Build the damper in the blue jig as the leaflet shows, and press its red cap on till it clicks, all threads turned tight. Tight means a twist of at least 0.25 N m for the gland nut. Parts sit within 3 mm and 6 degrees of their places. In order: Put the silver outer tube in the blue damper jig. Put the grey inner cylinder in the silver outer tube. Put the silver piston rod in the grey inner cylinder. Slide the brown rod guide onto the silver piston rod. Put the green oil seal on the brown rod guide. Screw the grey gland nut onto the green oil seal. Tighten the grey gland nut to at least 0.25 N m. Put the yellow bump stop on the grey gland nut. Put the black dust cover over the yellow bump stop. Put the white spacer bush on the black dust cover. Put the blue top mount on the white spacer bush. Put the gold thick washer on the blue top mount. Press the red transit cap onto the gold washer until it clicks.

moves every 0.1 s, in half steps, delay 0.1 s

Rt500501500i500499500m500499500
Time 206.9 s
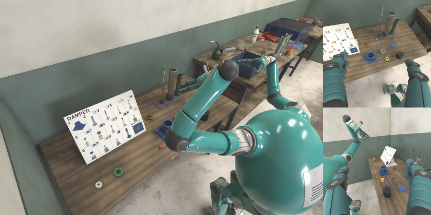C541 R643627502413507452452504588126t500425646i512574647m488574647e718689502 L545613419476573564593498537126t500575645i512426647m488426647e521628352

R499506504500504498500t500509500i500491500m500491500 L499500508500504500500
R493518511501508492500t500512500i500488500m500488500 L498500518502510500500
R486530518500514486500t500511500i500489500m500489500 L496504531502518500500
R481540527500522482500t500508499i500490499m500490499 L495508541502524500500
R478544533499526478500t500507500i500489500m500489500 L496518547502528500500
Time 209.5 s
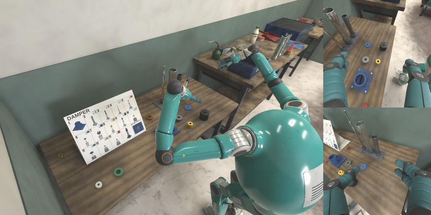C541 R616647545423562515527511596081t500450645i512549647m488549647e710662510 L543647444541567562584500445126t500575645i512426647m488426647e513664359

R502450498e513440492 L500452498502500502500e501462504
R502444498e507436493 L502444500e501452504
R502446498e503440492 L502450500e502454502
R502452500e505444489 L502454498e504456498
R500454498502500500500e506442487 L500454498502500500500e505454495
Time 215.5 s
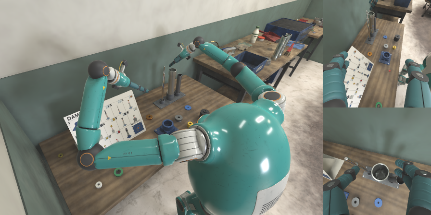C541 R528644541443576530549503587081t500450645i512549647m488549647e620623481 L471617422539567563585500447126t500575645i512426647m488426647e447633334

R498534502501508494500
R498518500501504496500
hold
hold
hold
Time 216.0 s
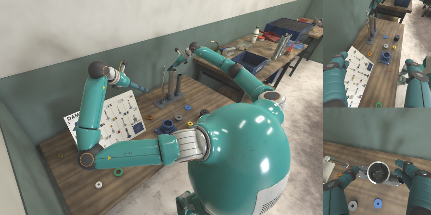C541 R527652542449579534555500584081t500450645i512549647m488549647e617625481 L471617422539567563585500447126t500575645i512426647m488426647e447633334

R508514499
R512530498
R510540499
R502538500
R500538500
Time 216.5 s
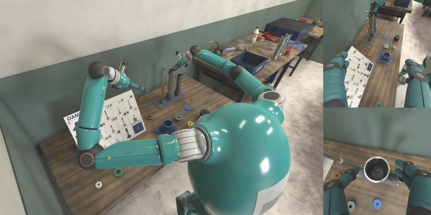C541 R529659542449579534555500584081t500450645i512549647m488549647e620628481 L471617422539567563585500447126t500575645i512426647m488426647e447633334

R500532498
R500518498
hold
R500500500
hold
Rt500505500i500496500m500496500
Rt500506500
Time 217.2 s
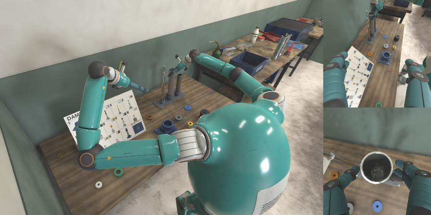C541 R529664542449579534555500584080t500451645i512549647m488549647e621632481 L471617422539567563585500447126t500575645i512426647m488426647e447633334

Ri500496500m500496500
Ri500495500m500495500
hold
Rt500502500i500495500m500495500
Rt500504500i500495500m500495500
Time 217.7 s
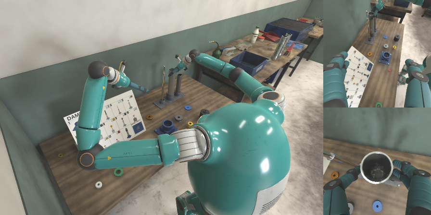C541 R529664542449579534555500584069t500456645i512542647m488542647e621632481 L471617422539567563585500447126t500575645i512426647m488426647e447633334

Rt500505500i500495500m500495500
Rt500505500i500495500m500495500
Rt500505500i500495500m500495500
Rt500505500i500495500m500495500
Rt500505500i500495500m500495500
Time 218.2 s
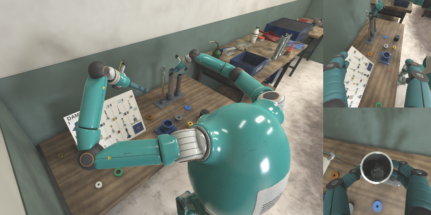C541 R529664542449579534555500584056t500463646i512535647m488536647e621632481 L471617422539567563585500447126t500575645i512426647m488426647e447633334

Rt500499500i500499500m500500499
Rt500509499i500493499m500493499
Rt500519496i500486497m500485497
Rt500527492i500480495m500479495
R500498500
R500490500t500527492i500479495m500479495
R500478500
R500454500
R498428500
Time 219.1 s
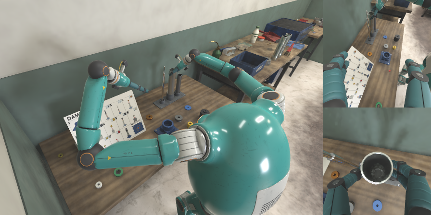C541 R529664542450580533555500584052t500465645i512533647m488534646e620630481 L471618422539567563585500447126t500575645i512426647m488426647e446633334

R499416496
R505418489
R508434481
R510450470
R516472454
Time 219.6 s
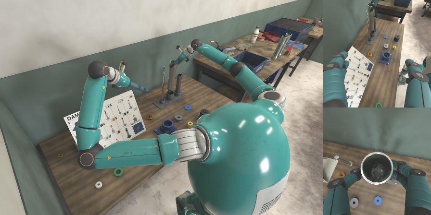C541 R529646540449579534555500584052t500465645i512533647m488534646e620622481 L471617422539567563585500447126t500575645i512426647m488426647e447633334

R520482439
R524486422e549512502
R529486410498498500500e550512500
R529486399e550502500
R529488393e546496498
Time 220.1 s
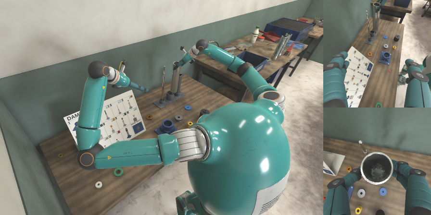C541 R535642523448579534555500584052t500465645i512533647m488534646e632623482 L471617422539567563585500447126t500575645i512426647m488426647e447633334

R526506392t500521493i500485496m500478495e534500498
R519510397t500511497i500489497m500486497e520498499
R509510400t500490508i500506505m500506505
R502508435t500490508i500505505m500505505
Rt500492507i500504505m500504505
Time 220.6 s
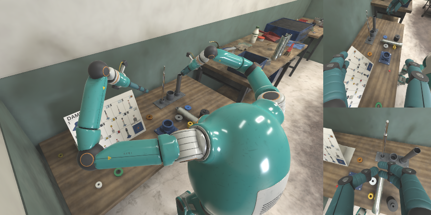C541 R540640492447578535555500584006t500489641i512512644m488513644e640622482 L471618422539567563585500447126t500575645i512426647m488426647e446633334

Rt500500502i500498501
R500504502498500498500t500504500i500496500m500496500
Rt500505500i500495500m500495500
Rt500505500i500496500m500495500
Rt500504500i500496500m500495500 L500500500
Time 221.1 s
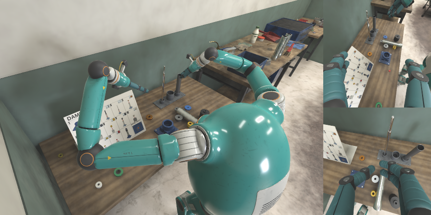C541 R540640491448579534555500584006t500488645i512512646m488512647e640622482 L471618422539567563585500447126t500575645i512426647m488426647e446633334

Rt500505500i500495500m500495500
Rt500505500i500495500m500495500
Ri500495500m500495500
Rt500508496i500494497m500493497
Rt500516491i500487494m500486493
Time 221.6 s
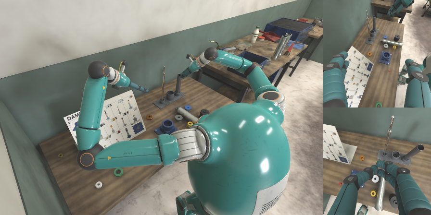C541 R540640491448579534555500584000t500494645i512506647m488506647e640622482 L471618422539567563585500447126t500575645i512426647m488426647e446633334

Rt500522487i500483491m500482490
Rt500515492i500488495m500487494
Rt500508496i500494497m500493497
R509498507500498500500t500503498i500498499m500498499 L507504507500498500500t500492500i500509500m500509500
R523498521500494500500t500487501i500513501m500513501 L521514520498494498500t500488500i500512500m500512500
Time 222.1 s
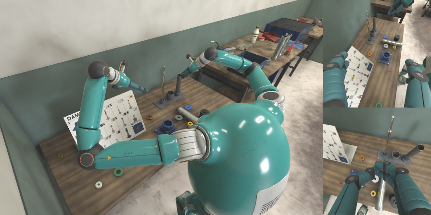C541 R540640491448579534555500584000t500498643i512503645m488503645e640622482 L471618422539567563585500447126t500575645i512426647m488426647e446633334

R541500539500488500500t500470502i500526502m500526502 L537526536493488495500t500489500i500511500m500511500
R559500553500482502500t500465502i500531502m500531502 L551536550491484493500t500491499i500511499m500511499
R571500564500478502500i500526501m500526501 L560540559491482493500t500493500i500511500m500511500
R575498569500476500500i500515499m500515499 L567544564491480493500t500494500i500511500m500511500
R580498572500476500500 L567548568491478493500t500494500i500505500m500505500
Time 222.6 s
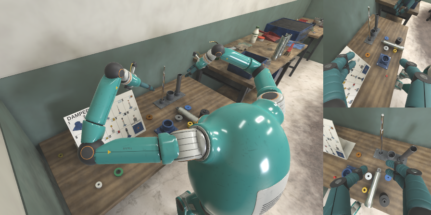C541 R553641503444579527543500590048t500466646i512531648m488531648e654623479 L482625433535569563590493458100t500560646i512443647m488443647e446632340

R580498572500476500500t500499500i500502499m500502499 L567550570491478493500t500493500i500505500m500505500
R580498574502474500500 L569548570493478493500t500492500i500504500m500504500
R580498574502474500500 L569548570491478491500t500501500i500503500m500503500
R576500571500476500500 L569550568491478491500t500493500i500509500m500509500e527526599
R569500564502480500500 L571550564491478493500t500498500i500502500m500502500e535530596
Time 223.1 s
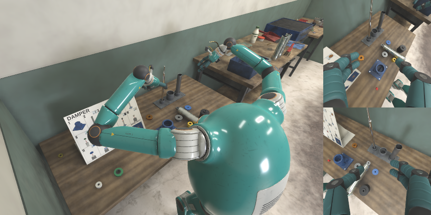C541 R577640524439579511518500598059t500461646i512537646m488537647e666624474 L502641454526573563597482481083t500552646i512452647m488452647e450636367

R555500551502484500500 L574552557491478491500t500496500
R539498537502486500500 L577554549489476491500
R523502521 L580558540489474491500i500498500m500498500
R509498509500498498500 L583558532489474491500
R502498502 L585560519489476491500
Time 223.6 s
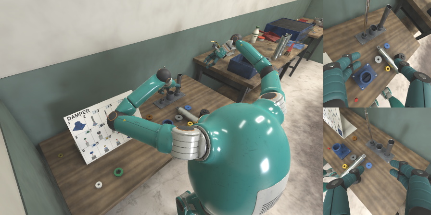C541 R588640534438578504506500600059t500462646i512537646m488537647e664623475 L520655467519577560597475503078t500548646i512454647m488454647e460641387

R500500500 L586562509491476491500
L588564497491476491500
L587562487489476491500
L586560479489476491500
L583560471489478491500
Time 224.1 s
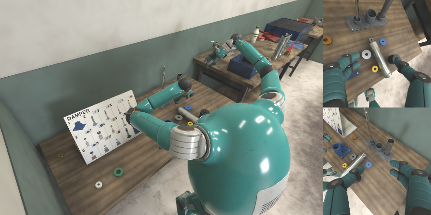C541 R588640534439579503506500600059t500462646i512537646m488537647e664623475 L544672469512582556591468528078t500548646i512453647m488453647e477651403

L583560467489478493500
L582558465491478493500e564524528
L584560463491478491500e558506529
L580560466489478491500e558502527
L571562475489480491500e555500523
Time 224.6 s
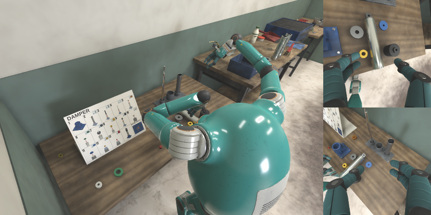C541 R588640534439579503506500600058t500462646i512537646m488537647e664623475 L567689460507587550580466549078t500548646i512453647m488453647e495659411

L555568487491480493500e548512512
L534564502491482493500
L517550510493488495500
L505530509498494496500
L501512504
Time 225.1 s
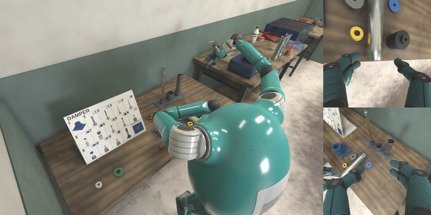C541 R588640534439579503506500600059t500462646i512537646m488537647e664623475 L580706458504590543568466565078t500548646i512453647m488453647e507663413

hold
hold
hold
L501516504
L499534506
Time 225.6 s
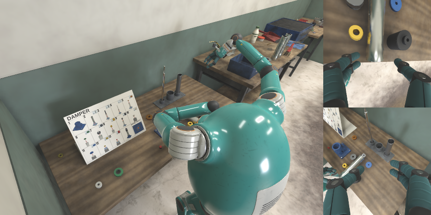C541 R588640534439579503506500600058t500462646i512537646m488537647e664623475 L580708458504590543567465565078t500548646i512453647m488453647e507664413

L499540508
L499538510
L502536512
L502532514
L500528514
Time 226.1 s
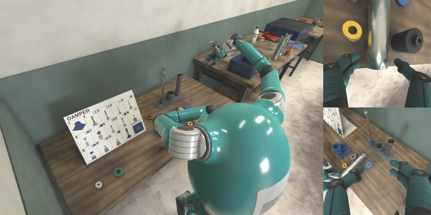C541 R588640534439579503506500600059t500462646i512537646m488537647e664623475 L580718461504590543567466565078t500548646i512453647m488453647e508667411

L500526512
L501516508
hold
hold
Lt500496500i500504500m500504500
L502506502t500495500i500505500m500505500
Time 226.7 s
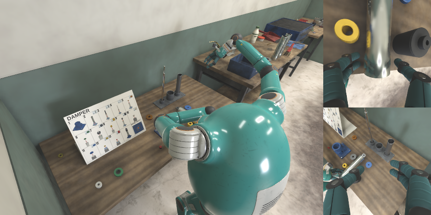C541 R588640534439579503506500600059t500462646i512537646m488537647e664623475 L580722463504590543567466566078t500548646i512453647m488454646e509668410

hold
Lt500497500i500505500m500506501
L500502500t500496500i500505500m500506501
Lt500496500i500505500
Lt500496500i500505500m500505500
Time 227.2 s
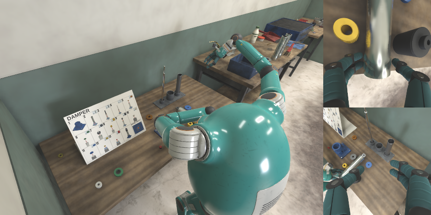C541 R588640534439579503506500600059t500462646i512537646m488537647e664623475 L580723463504590543567466565064t500542646i512460647m488461647e509668410

Lt500495500i500505500m500505500
Lt500495500i500505500m500505500
Lt500495500i500505500m500505500
Lt500495499i500503499m500503499
Lt500485497i500511498m500511498
Lt500476494i500518496m500518496
L500498500498500500500t500474492i500520495m500520495
L500488500496500497500t500473492i500521495m500521495
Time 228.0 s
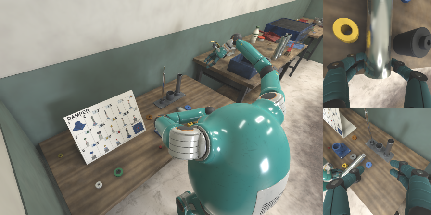C541 R588640534439579503506500600059t500462646i512537646m488537647e664623475 L580723463504590543567465565053t500536645i512466646m488466646e509668410

L498476500491500493500m500521495
L500460502486500488500t500474493m500522495
L500450502482500482500
L500440500479500478500
L500430498477500477500
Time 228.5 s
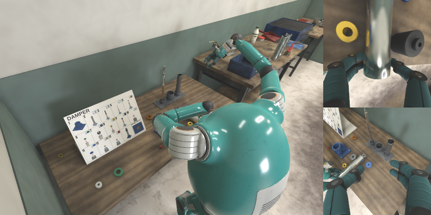C541 R588640534439579503506500600059t500462646i512537646m488537647e664623475 L580717464513593533564466569053t500536645i512465646m488466647e506666411

L502430500475500475500
L502438502475500477500
L502442502473502477500
L500442502475502475500
L499442504475500475500
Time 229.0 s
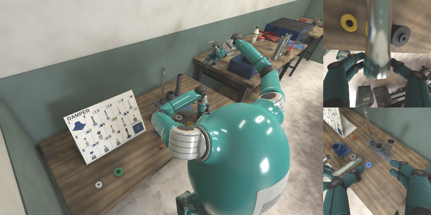C541 R588640534439579503506500600059t500462646i512537646m488537647e664623475 L581700463535593511557470577053t500536645i512465646m488466647e503661413

L499442506475498477500
L499442508475498477500
L498444512475498475500
L496450517475496475500
L494454519475494475500
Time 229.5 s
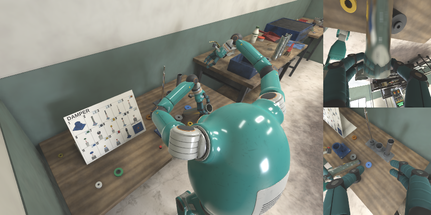C541 R588640534439579503506500600059t500462646i512537646m488537647e664623475 L581685465556582490549477584053t500536645i512465646m488466647e504658415

L490458519477492475500
L487462522477492475500
L481468527477490475500
L476472529479490475500
L472478530479490475500
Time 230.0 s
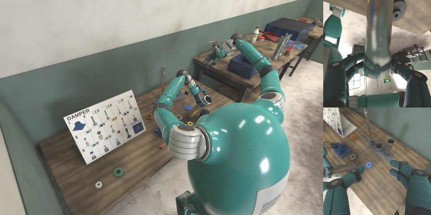C541 R588640534439579503506500600059t500462646i512537646m488537647e664623475 L579674471575562478538486592053t500536645i512466646m488466647e507655417

L467482528479488475500
L462482531479486475500
L456482532481488474500
L459484527485490478500
L468488520490492483500
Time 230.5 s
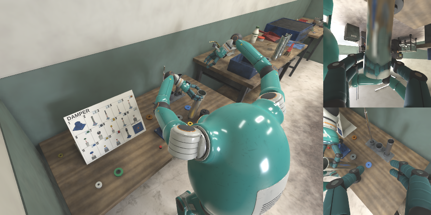C541 R588640535439579503506500600059t500462646i512537646m488537647e664623475 L568669480591535478524498597053t500536645i512466646m488466647e509651419

L483492510495496493500
hold
hold
hold
L498492498
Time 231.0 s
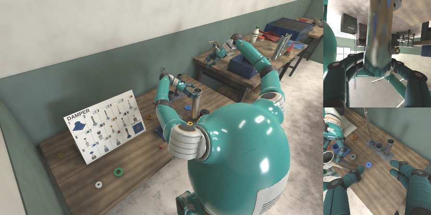C541 R588640535439579503506500600059t500462646i512537646m488537647e664623475 L565668482593530479521500598052t500536645i512466646m488467647e509650420

L500490498
L500490500
L498490500
hold
hold
